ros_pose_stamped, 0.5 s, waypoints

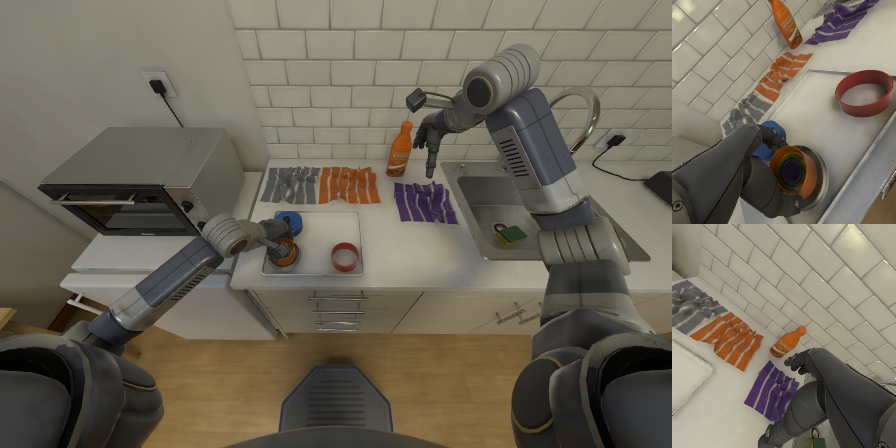R 577 -215 1210, 0 0 -100, 100 0 0, 96, tips 15 -12 123, 21 106 124, 4 106 125, -13 107 122, -28 104 102. L 467 160 972, 0 0 -100, -94 35 0, 67, tips 15 -5 124, 24 -87 125, 7 -87 125, -10 -42 56, -22 -41 51. Base. Head 0 52. Camera 110 0 1540, 62 0 -78, 0 -100 0
right_pose: {position: {x: 0.5771, y: -0.2152, z: 1.2100}, orientation: {x: -0.707, y: -0.707, z: 0.001, w: 0.001}}
right_gripper: {position: 0.0960}
right_thumb: {thumb_x: 0.0149, thumb_y: -0.0120, thumb_z: 0.1231}
right_index: {index_x: 0.0211, index_y: 0.1056, index_z: 0.1242}
right_middle: {middle_x: 0.0039, middle_y: 0.1063, middle_z: 0.1253}
right_ring: {ring_x: -0.0126, ring_y: 0.1067, ring_z: 0.1216}
right_little: {little_x: -0.0282, little_y: 0.1044, little_z: 0.1022}
left_pose: {position: {x: 0.4665, y: 0.1603, z: 0.9720}, orientation: {x: 0.571, y: -0.821, z: -0.002, w: 0.000}}
left_gripper: {position: 0.0667}
left_thumb: {thumb_x: 0.0146, thumb_y: -0.0053, thumb_z: 0.1242}
left_index: {index_x: 0.0242, index_y: -0.0867, index_z: 0.1252}
left_middle: {middle_x: 0.0067, middle_y: -0.0873, middle_z: 0.1252}
left_ring: {ring_x: -0.0099, ring_y: -0.0421, ring_z: 0.0562}
left_little: {little_x: -0.0217, little_y: -0.0415, little_z: 0.0508}
base: {forward: 0.0000, left: 0.0000, turn_left: 0.000}
head: {pan: -0.001, tilt: 0.900}

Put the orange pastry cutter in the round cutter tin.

left_pose: {position: {x: 0.4669, y: 0.1611, z: 0.9528}, orientation: {x: 0.572, y: -0.820, z: -0.001, w: 0.000}}
left_gripper: {position: 0.0517}
left_thumb: {thumb_x: 0.0150, thumb_y: -0.0164, thumb_z: 0.1241}
left_index: {index_x: 0.0236, index_y: -0.0799, index_z: 0.1251}
left_middle: {middle_x: 0.0066, middle_y: -0.0819, middle_z: 0.1248}
left_ring: {ring_x: -0.0104, ring_y: -0.0416, ring_z: 0.0568}
left_little: {little_x: -0.0212, little_y: -0.0411, little_z: 0.0511}
